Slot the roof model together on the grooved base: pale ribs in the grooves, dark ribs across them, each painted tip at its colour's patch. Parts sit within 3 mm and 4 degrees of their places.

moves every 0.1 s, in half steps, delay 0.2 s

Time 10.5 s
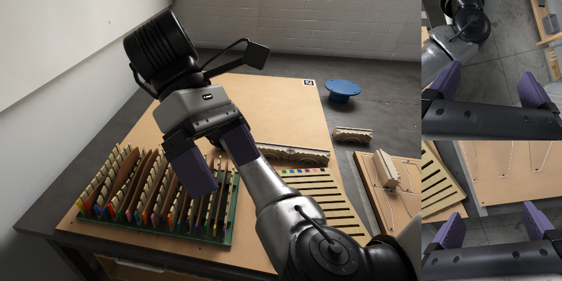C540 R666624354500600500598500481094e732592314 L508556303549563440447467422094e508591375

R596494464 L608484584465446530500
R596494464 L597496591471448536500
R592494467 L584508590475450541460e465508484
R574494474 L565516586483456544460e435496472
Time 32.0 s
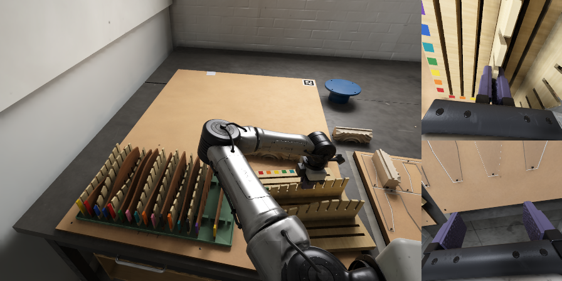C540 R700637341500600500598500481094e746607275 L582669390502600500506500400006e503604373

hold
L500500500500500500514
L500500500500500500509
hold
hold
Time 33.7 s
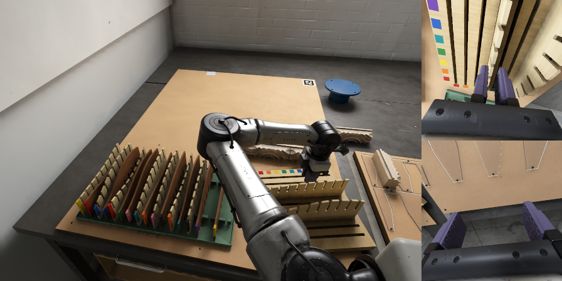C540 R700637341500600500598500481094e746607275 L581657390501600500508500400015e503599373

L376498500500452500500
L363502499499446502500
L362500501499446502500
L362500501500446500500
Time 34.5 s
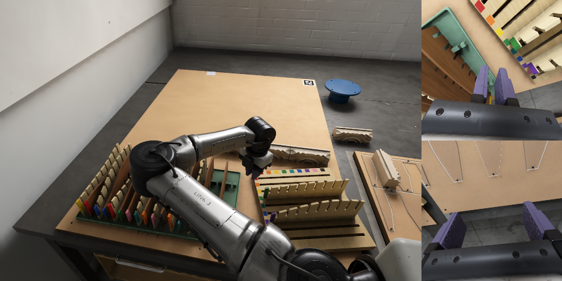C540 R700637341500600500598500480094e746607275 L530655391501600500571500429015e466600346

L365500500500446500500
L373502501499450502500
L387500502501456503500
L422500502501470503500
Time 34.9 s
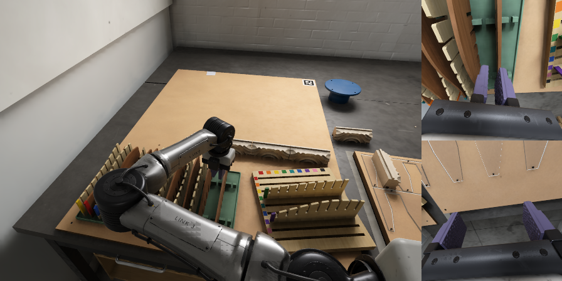C540 R700637341500600500598500481094e746607275 L501655391501600500593499463015e453603327

L460500501500484500500
L487500502500494500500
L497500501
hold
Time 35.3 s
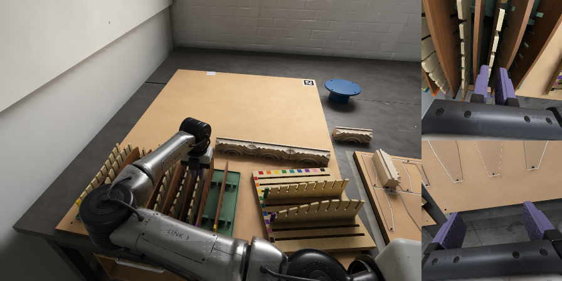C540 R700637341500600500598500481094e746607275 L487655391501600500598499481015e450605319

hold
L500506500
L502514501
L502526501
L500538500
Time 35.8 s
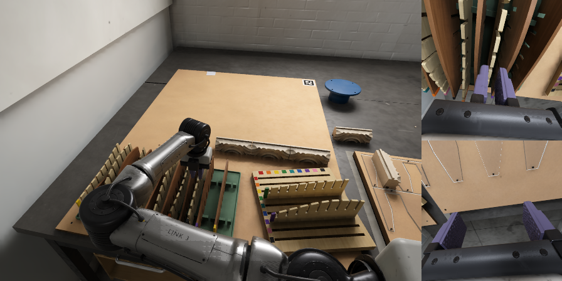C540 R700637341500600500598500481094e746607275 L486656391500600500598500481015e450606318

L498544499
L500544500
L500532500
L500520500
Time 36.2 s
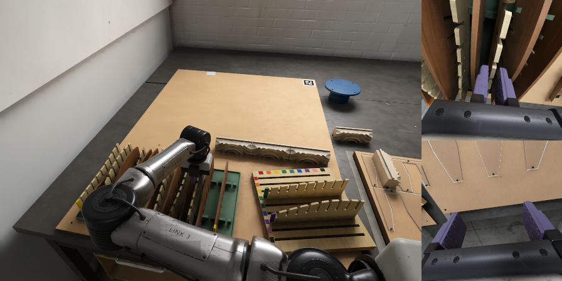C540 R700637341500600500598500481094e746607275 L486664391500600500598500481015e450606319

hold
hold
L500500500500500500485
hold
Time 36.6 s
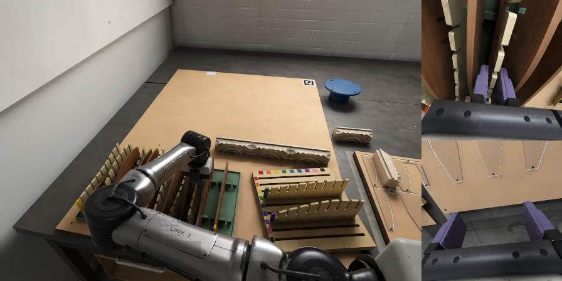C540 R700637341500600500598500481094e746607275 L486668391500600500598500481015e450607320

hold
hold
hold
hold
L500498500
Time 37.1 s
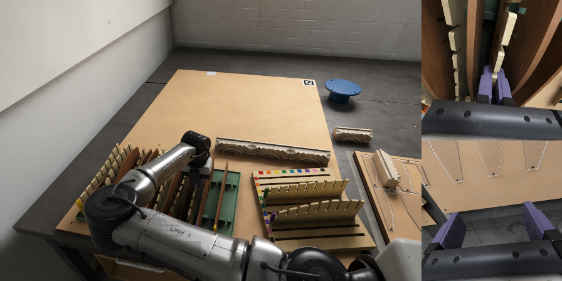C540 R700637341500600500598500481094e746607275 L486668391500600500598500481006e450607320

L500486500
L500468500
L500434500
L501404503
L499392502
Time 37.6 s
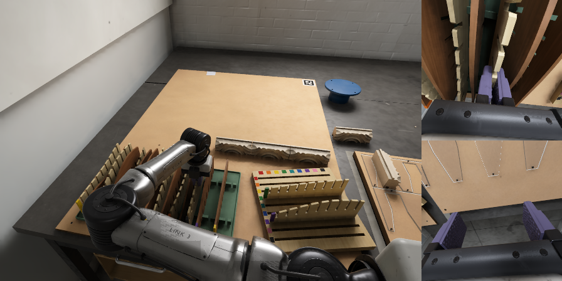C540 R700637341500600500598500481094e746607275 L487663391500600500598500481006e450607319

L500396500
L500422500
L500452500
L500478500
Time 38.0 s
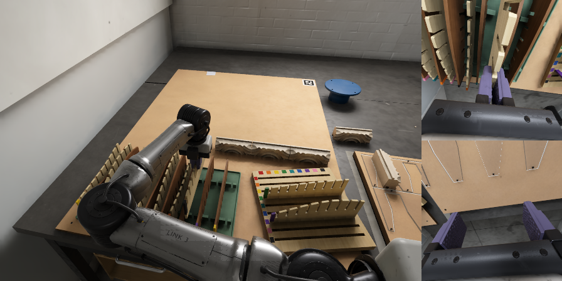C540 R700637341500600500598500481094e746607275 L487641391500600500598500481006e450604319

hold
hold
hold
L510490499500502500500
L524480496500508500500
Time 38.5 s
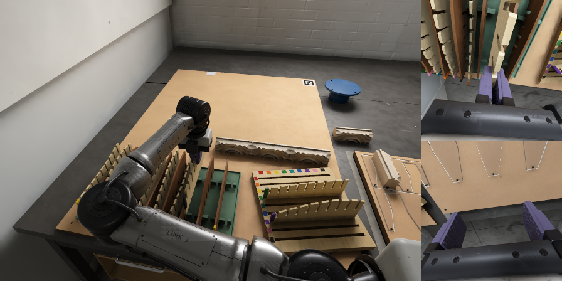C540 R700637341500600500598500481094e746607275 L487637391500600500598500481006e450603319

L554478488502520501500e508486514
L584484481502532501500e509480520
L607490473501540498500
L617496468499542497500
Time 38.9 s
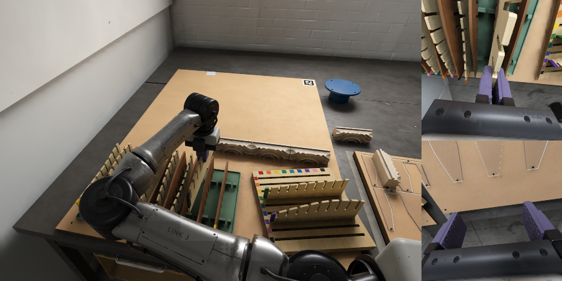C540 R700637341500600500598500481094e746607275 L494634390500600501596501471006e451602321

L621500465501544498500
L622500464501544498500
L621500461501546498500
L622500457499546497500e546472567
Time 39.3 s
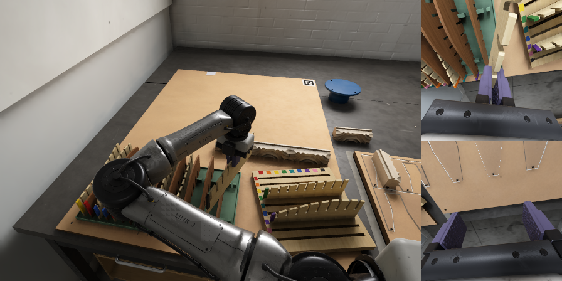C540 R700637341500600500598500481094e746607275 L519633383500600502582501443006e455598329

L619500453499546497500e554468570
L619500450501544498500e565468574
L619500446501544498500e575472578
L621500442499546497500e585472579
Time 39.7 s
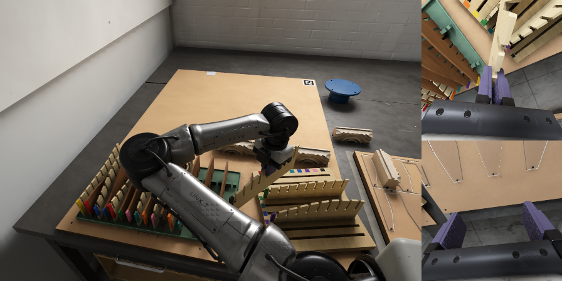C540 R700637341500600500598500480094e746607275 L544633373502600502559500420006e465592343

L620500439499546497500e600472579
L616500439499544497500e607476574
L609500442499542497500e611476564
L597500447499538497500
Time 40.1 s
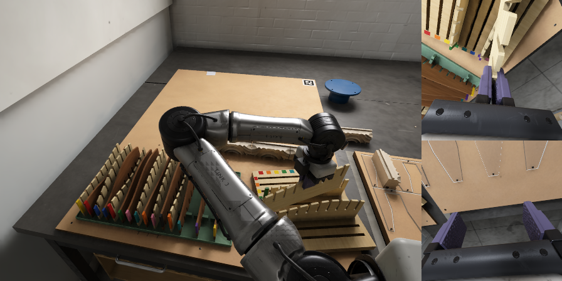C540 R700637341500600500598500481094e746607275 L569633360503600502530501405006e483586359

L568500461499526497500
L537500478499514497500
L514500492
hold
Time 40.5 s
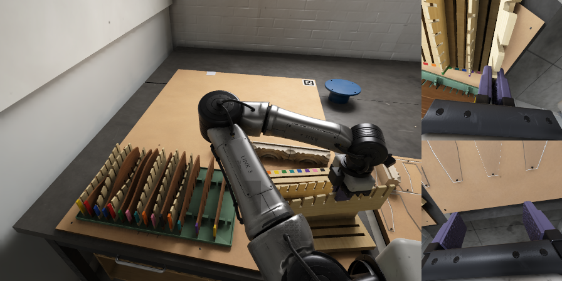C540 R700637341500600500598500481094e746607275 L586633351504600501508500400006e504582370

hold
hold
L500532500
L500568500
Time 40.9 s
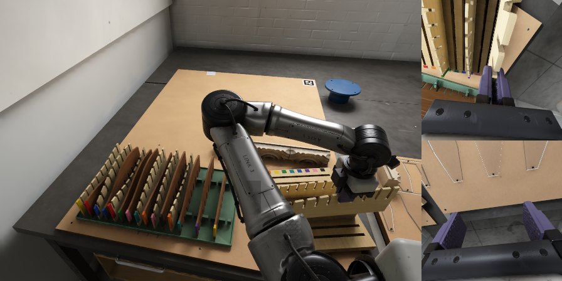C540 R700637341500600500598500481094e746607275 L587633350505600500506500400006e506582371

L501596498
L502600501e510558515
L500590500e510552511
L500570500e509542508
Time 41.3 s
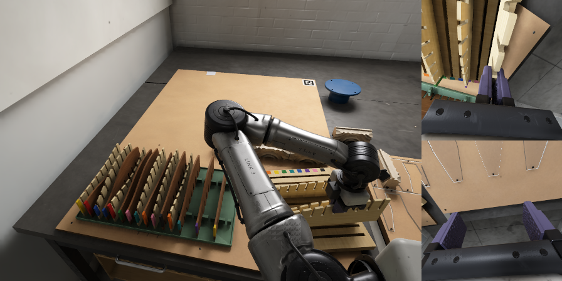C540 R700637341500600500598500480094e746607275 L587649350505600500506500400006e507590373

L498548499
L498526499
L496514500499500497500
L495508501
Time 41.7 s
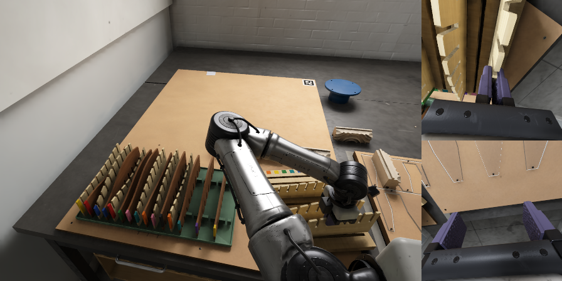C540 R700637341500600500598500481094e746606275 L587662350505600500506500400006e509599375

L493506500500500500500
L496508500501500503500
L500512500500500507500
L504516500499500509500
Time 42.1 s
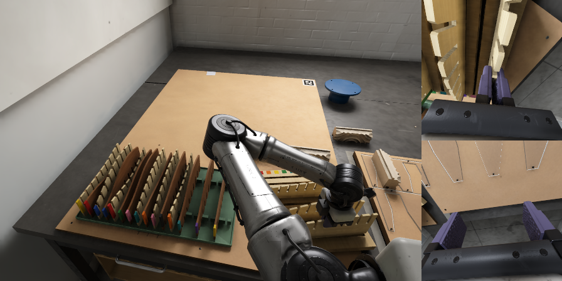C540 R700637341500600500598500481094e746606275 L586664350506600500507500400006e507601375

L504518500500500507500
L503516502500500504500
L502510501
hold
